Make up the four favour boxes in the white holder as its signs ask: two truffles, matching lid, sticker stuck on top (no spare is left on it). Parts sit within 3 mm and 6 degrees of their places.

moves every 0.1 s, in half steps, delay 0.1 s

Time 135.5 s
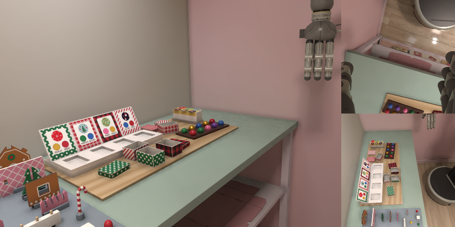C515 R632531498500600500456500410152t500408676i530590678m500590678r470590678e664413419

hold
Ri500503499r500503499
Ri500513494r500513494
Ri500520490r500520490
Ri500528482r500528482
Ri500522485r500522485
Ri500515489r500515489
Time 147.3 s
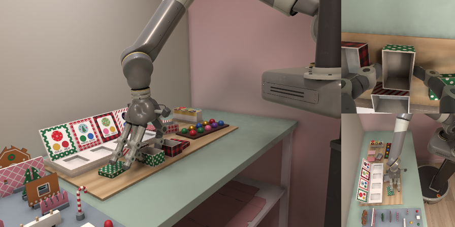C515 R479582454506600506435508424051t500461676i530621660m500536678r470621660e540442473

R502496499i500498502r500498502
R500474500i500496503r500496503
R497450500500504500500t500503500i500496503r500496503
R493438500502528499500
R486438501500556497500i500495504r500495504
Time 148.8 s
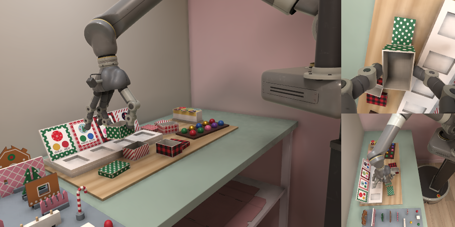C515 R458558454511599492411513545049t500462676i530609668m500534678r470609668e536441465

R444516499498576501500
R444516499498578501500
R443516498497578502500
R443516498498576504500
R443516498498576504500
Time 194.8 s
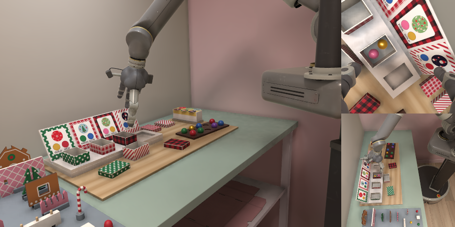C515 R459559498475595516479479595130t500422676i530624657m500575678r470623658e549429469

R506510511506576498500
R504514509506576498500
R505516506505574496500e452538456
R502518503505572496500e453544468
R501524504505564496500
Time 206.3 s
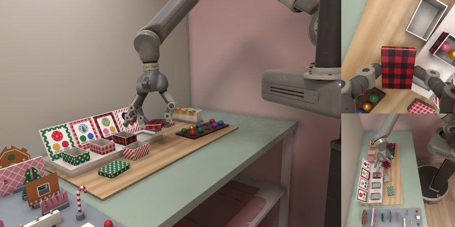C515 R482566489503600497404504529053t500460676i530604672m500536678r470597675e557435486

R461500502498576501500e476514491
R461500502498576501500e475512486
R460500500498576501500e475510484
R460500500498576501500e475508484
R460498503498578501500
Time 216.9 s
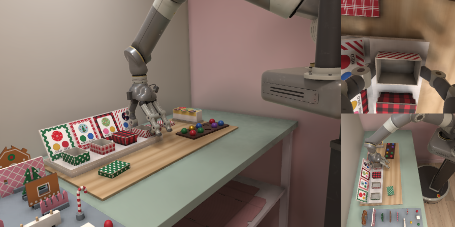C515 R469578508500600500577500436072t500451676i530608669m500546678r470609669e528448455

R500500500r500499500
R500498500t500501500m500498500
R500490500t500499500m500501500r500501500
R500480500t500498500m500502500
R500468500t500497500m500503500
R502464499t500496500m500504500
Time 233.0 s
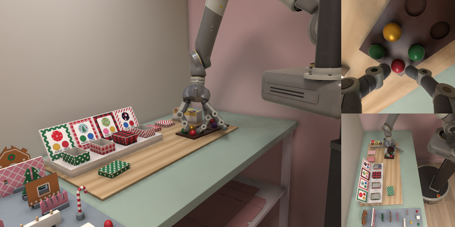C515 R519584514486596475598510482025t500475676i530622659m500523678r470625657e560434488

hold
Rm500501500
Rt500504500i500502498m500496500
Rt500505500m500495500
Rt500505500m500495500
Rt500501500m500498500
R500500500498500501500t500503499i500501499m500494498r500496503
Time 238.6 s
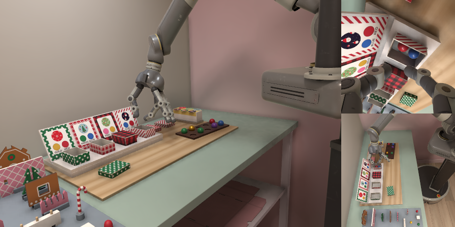C515 R469565508470594482591523466021t500476676i530621660m500521678r470621660e546435474

Ri500502498
R504498499502496493500t500492500m500508500r500502499
R513500500503490480500t500488500m500512500
R518498501506484471500i500504496
R520500503508482467500t500494500i500505496
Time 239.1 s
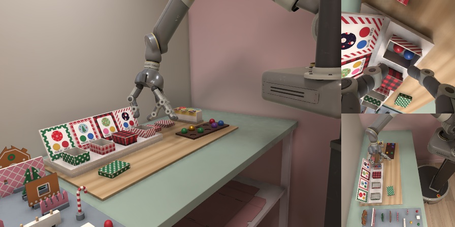C515 R471565509480596482595514471037t500469676i530621661m500529678r470625657e544436472

R520498503509482468500
R520502503512480469500
R518504501512480469500i500501499
R514510499512480469500
R512516499511480472500
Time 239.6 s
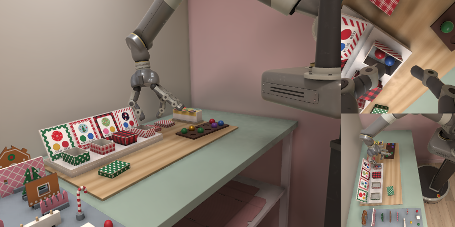C515 R477566509512599490599487489044t500465676i530625657m500533678r470625657e534443464

R509522498512482476500
R504518499510486483500
R502510499
hold
hold
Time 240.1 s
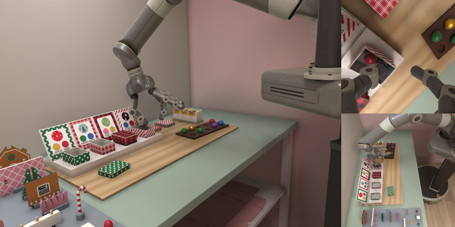C515 R479570509528596500596472499044t500465676i530625657m500533678r470625657e527451459

hold
R500502500
R500506500
R500510500
R500512500
R501512502
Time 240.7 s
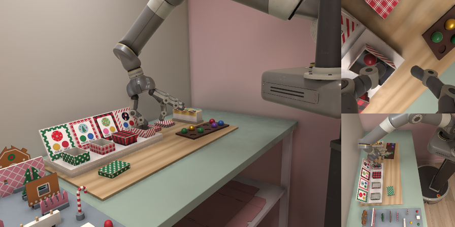C515 R479571509528596500596472499044t500465676i530625657m500533678r470625657e527452459

R503510500
R502510499
R500512500
R500512500
R500506500
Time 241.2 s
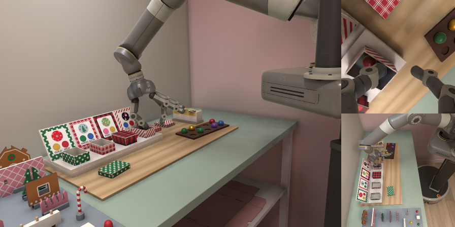C515 R479574510528596500596472499044t500465676i530625657m500533678r470625657e526454460

R499502498
R496500498
R494500499
R493498500
R493498500
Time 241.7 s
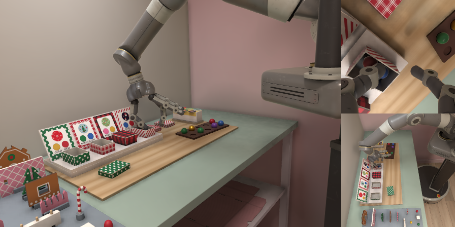C515 R478575509528596500596472499044t500465676i530625657m500533678r470625657e525455460

hold
hold
hold
R500500500
R497500500
hold
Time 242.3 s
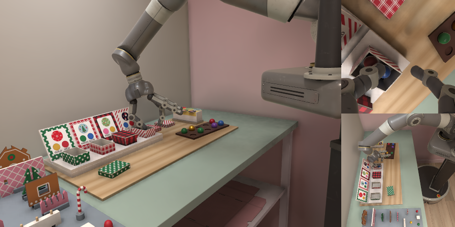C515 R477575509528596500596472499044t500465676i530625657m500533678r470625657e525456460

hold
R500494500
R502482499
R501460492
R500446487
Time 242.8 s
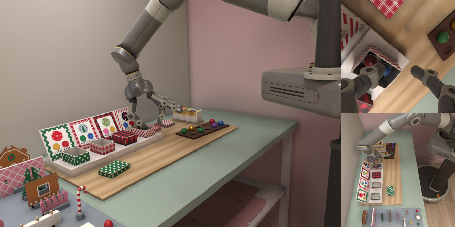C515 R477573509528596500596472499044t500465676i530625657m500533678r470625657e525455459

R500462490502500499500
R500488497
hold
hold
R504498519500506503500t500496500m500504500
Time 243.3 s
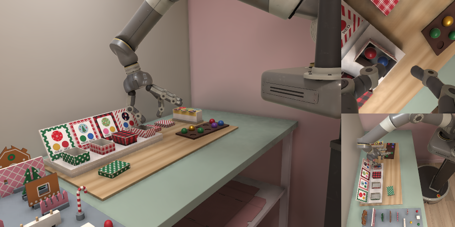C515 R477566507528596500596472499044t500465676i530625657m500533678r470625657e527450457

R510496543500514507500t500488500m500512500
R516502565500522510500t500480500m500520500
R520508580501528512500t500480500m500519500
R519514586501530512500
R521516587502530513500
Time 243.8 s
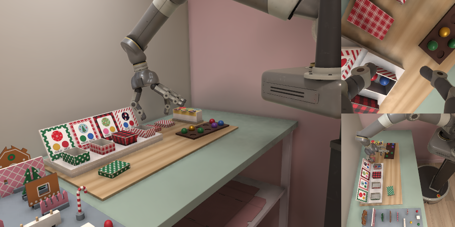C515 R480567523520598496596479481081t500447676i530625657m500552678r470625657e529451465

R521518587505530514500
R521518587505532514500
R519518586505532514500m500501500
R521520584507530512500
R519522581507530512500
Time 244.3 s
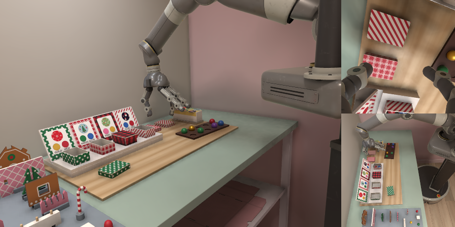C515 R485572547507600496588491452090t500443676i530625657m500555678r470625657e534457479

R517528575508528511500
R513538550506522508500
R507540522505514506500
R500524507
R498506501503502500500
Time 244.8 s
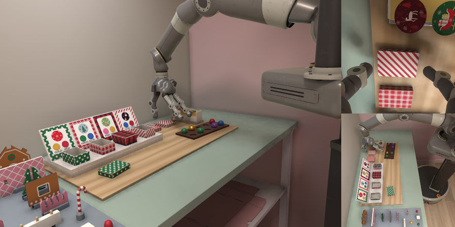C515 R489581561500600500576500435090t500442676i530625657m500556678r470625657e536465488

hold
R500500497500500500500
hold
hold
R500506497
R500512497
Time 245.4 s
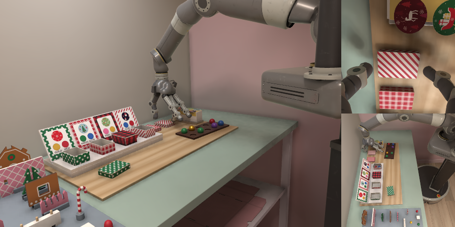C515 R488582561499600501576501435090t500442676i530625657m500556678r470625657e536465487

R500518497
R500520500
R502520499e504508509
R500514500e504506509
R501506502e501504504
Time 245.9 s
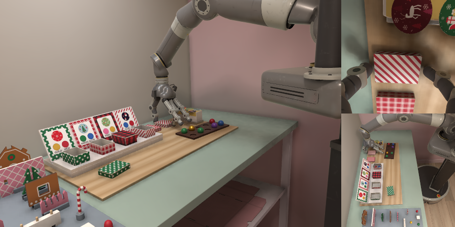C515 R488586560500600500576500435090t500442676i530625657m500556678r470625657e536468488

hold
hold
R501500502
R500498500
R500498500
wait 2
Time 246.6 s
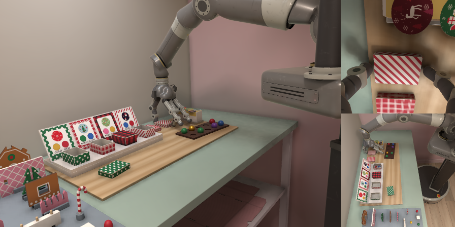C515 R489587560500600500576501435090t500442676i530625657m500556678r470625657e536468489

Rt500508500m500492500
Rt500501500i500499501m500497500
Rt500505500i500496504m500493500r500497502
Rt500504500i500499500m500495500r500500499
Rr500501499
Rt500500499m500499500
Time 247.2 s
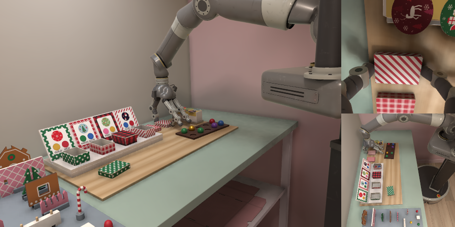C515 R488587560500600501576501435079t500447676i530621660m500549678r470623658e536468489

Rt500502499i500503497m500495499r500499501
Rt500505500i500499500m500491499r500493506
R498490494t500505500i500496503r500493506
R495474484498500501500t500507500i500495504m500491499r500492506
R488460464i500497502r500492506
R479456438500498503500i500498501r500492506
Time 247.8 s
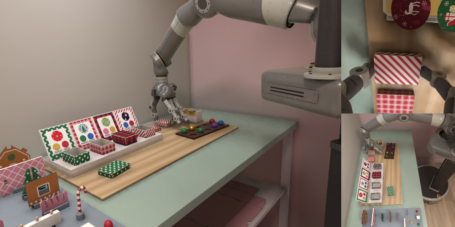C515 R488584559499600500576501435077t500448676i530612667m500548678r470618663e536465488

R473456420498498504500r500492505
R472460413498500504500i500501499r500492505
R471464412r500492505
R468468411498500504500r500492505
R468470411
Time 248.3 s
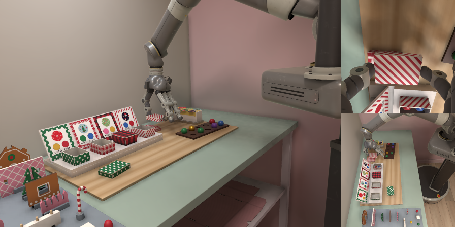C515 R481573538496600500576503435076t500448676i530605672m500548678r470606671e535449473

R471470412498500504500
R470474410498500504500
R471484412
R476504431498498501500
R486528461497498502500
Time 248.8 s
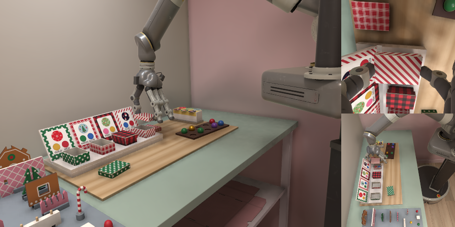C515 R472566513492600499576506435076t500448676i530604672m500548678r470600674e535439458

R495532486
R502516499
R499502498501500502500
hold
hold
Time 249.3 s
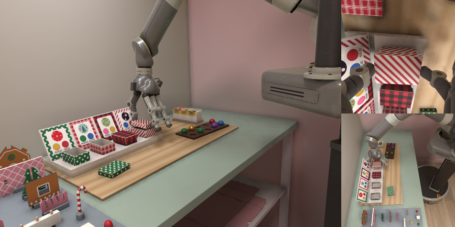C515 R470571508490600498577506436076t500448676i530604673m500548678r470600674e533440457

R503502500
R503504500502502499500
R500506500
R499506498502500499500
R500504500
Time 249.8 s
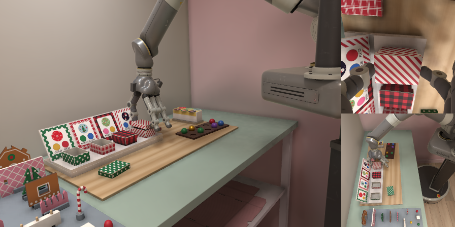C515 R470572508491600499576506435076t500448676i530604673m500548678r470600674e533440457

R497502500
R494504499500500497500
R494508499501500492500
R496510501502500489500
R497512500503500490500
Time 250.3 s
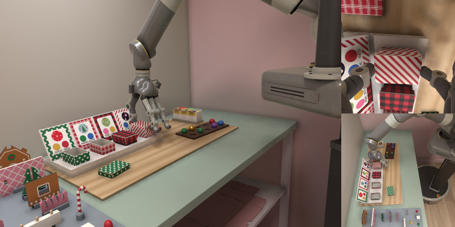C515 R469573507494600500576504435076t500448676i530604673m500548678r470600674e531443455

R500512500504500492500
R500512500504500495500e485518484
R500512500e488514487
R500510500e492510493
R500508500
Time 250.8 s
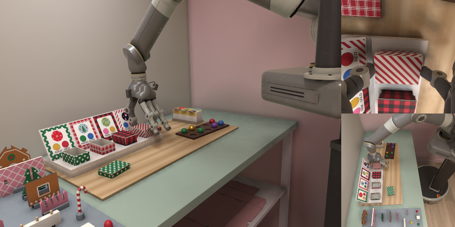C515 R469576507501600502576501435076t500448676i530604673m500548678r470600674e527448452

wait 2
Rt500503500i500503498m500494500
R500502500t500501500i500501500m500499500
R500494500t500499500m500501500
R500484500t500497500m500502500
R502470499t500496500i500500501m500503500
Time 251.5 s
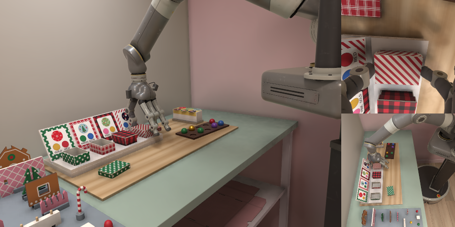C515 R469576507500600502576501435078t500448676i530604673m500549678r470600674e527448452

R502460499t500495500i500503498m500505500r500504497
R501474502t500497500i500511492r500514491
R500492500i500518487r500516490
Rr500518488
Ri500510493r500512491
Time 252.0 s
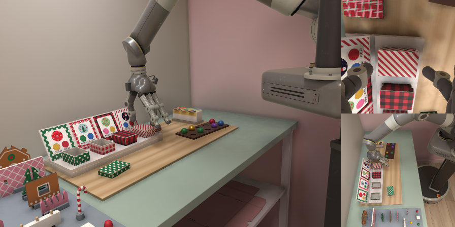C515 R469570507500600502576501435088t500443676i530609669m500554678r470611668e529445450

R504498502t500504500i500511491m500495501r500509493
R519488508497498500500t500512500m500488501
R539478516494496499500m500488500
R568484524492492496500t500512500m500488500
R590496533488490494500t500512500m500488500
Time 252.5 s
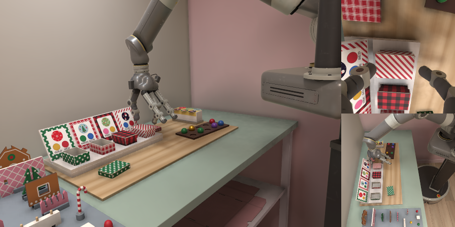C515 R473568509501600500577500437071t500451676i530624658m500545678r470623659e531442452

R599506538488490494500t500512500m500488500
R603512537488488494500t500512500m500488500
R601516534488488494500t500512500m500488500
R592522533490490493500t500511500m500495500
R564534525492494493500t500506500m500495500
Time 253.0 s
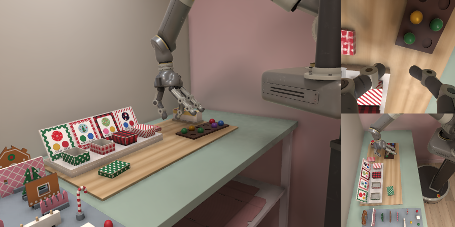C515 R500569518506599490583489446038t500467676i530624657m500528678r470623659e539436464

R532542513494496495500t500502499m500497499
R511528504t500504499i500498502m500492498r500499500
Rt500502499i500500499m500498499r500502498
R502500499t500505499i500498502m500495499r500500499
Rt500500501i500502498m500502501r500505496
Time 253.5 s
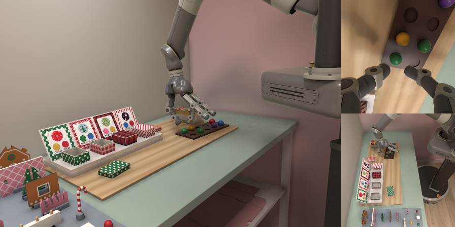C515 R509576522510598485585484450023t500474675i530623658m500521677r470620661e539440470

R500502500t500500501i500504496r500503497
R500510500i500503497m500503501r500503497
R501522502i500503497r500505496
R501526502i500504496r500505496
R501526502
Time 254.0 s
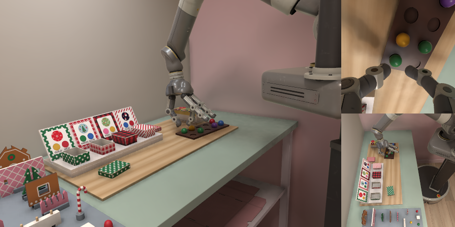C515 R510579522510598486585484450024t500475676i530622660m500522678r470619662e539442471

R501520502r500504496
R501516502501498502500r500502498
Rr500501499
hold
hold
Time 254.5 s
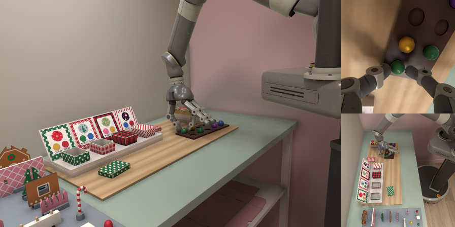C515 R510584522510599486585485450024t500475676i530622660m500523678r470625657e537445472

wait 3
R500500500t500505500i500503497m500495500
hold
Rt500506500
Rt500501500m500499500
Rt500503498i500502498m500495498r500497503
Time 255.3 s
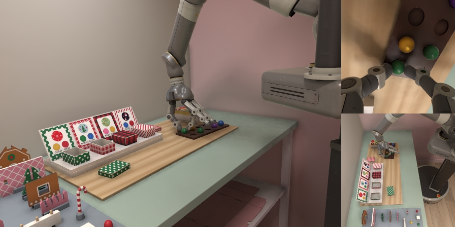C515 R510584522510599486585485450018t500479676i530621660m500520678r470625657e537445472

Ri500499501m500494498r500493506
Rt500504499i500497502m500493498r500493506
Rt500504499i500497502r500494505
Ri500497502r500494504
Ri500494504
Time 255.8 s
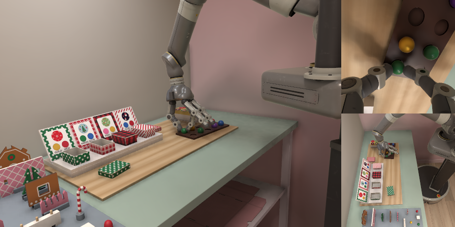C515 R510584522510599486585485450017t500479676i530617663m500519678r470618663e537445472

Ri500493505r500496503
R498488497r500494504
R491466492i500495503
R474450479500498497500
R450446463500496497500
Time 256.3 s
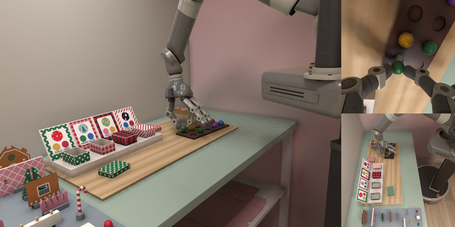C515 R508579521510599486585485450016t500479676i530609669m500518678r470609669e538443471

R430452447499496498500e492484463
R423462441499494498500
R422472439499494498500
R418478437499494498500
R416482438499494498500
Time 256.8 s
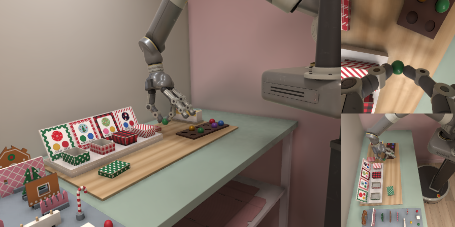C515 R488568506512598486587483455016t500479676i530608669m500518678r470608669e535439460

R418484437499496498500
R419484439499496498500
R418484437499494498500
R418482437
R418482437498496501500
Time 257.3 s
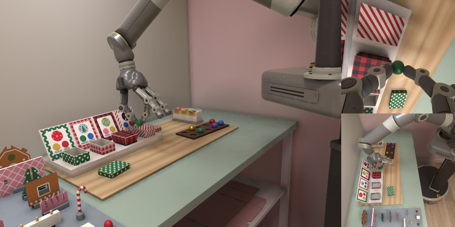C515 R465563488515598486589480459016t500479676i530608669m500518678r470608669e527446451

R418486437498494501500
R419488439499494498500
R421506442499494498500
R433536450500496500500
R454556465498496501500
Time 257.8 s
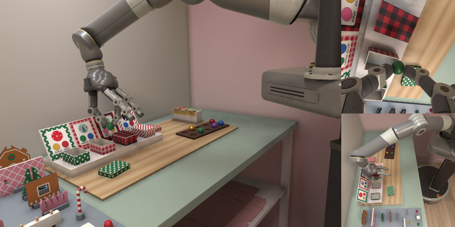C515 R443562471517598486591479464016t500479676i530608669m500518678r470608669e519461445

R477558482
R492544496
R498520501
hold
hold
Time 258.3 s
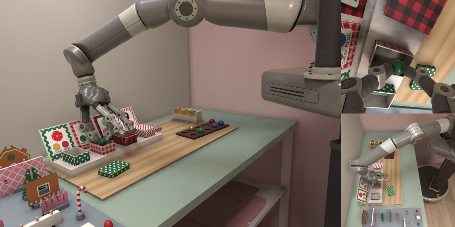C515 R438573468517598486591479465016t500479676i530608669m500518678r470608669e515475446

hold
hold
R500508503
R501516504500500497500
R501516504
R501510502
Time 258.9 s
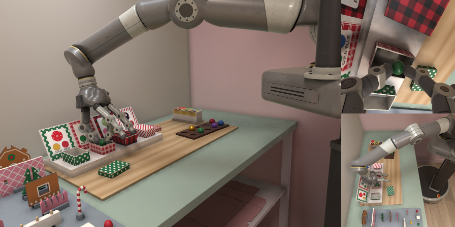C515 R438575468518597486591478465016t500479676i530608669m500518678r470608669e515477446

R500504500
hold
hold
hold
Rt500503499m500496499
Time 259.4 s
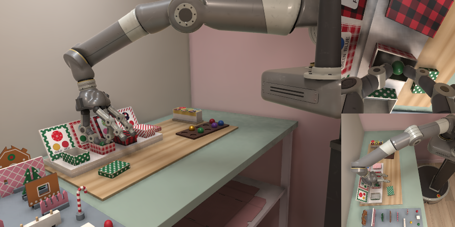C515 R438576468518597486591478465016t500479676i530608669m500518678r470608669e514479447

Rt500501500m500499500
Rt500499500m500501500
Rt500498500m500502500
hold
hold
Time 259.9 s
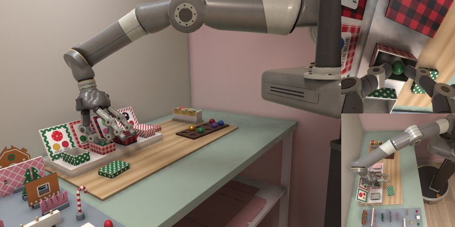C515 R438576468518597486591478465019t500477676i530608669m500520678r470608669e514479447

R500498500
R500486500
R502472499
R498460491i500508495r500508495
R495456486i500512492r500512491
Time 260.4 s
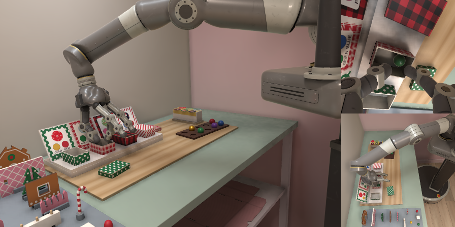C515 R438572468518597486591478465020t500477676i530608669m500520678r470608669e515477446

R496470488i500513491r500512491
Ri500509493r500509493
Ri500506495r500506495
hold
R504500502t500498500m500502500
